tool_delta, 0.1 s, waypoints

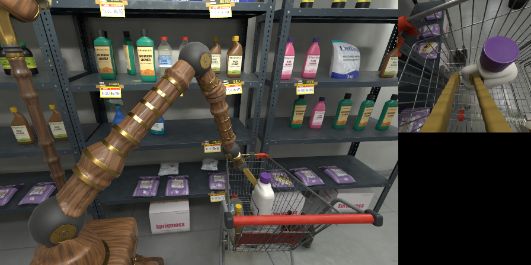R 360 817 990, 57 82 7, 12 0 -99, 32. Camera 1439, 0 42 91, 100 0 0

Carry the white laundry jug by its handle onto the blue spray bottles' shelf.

R500501504500500500468
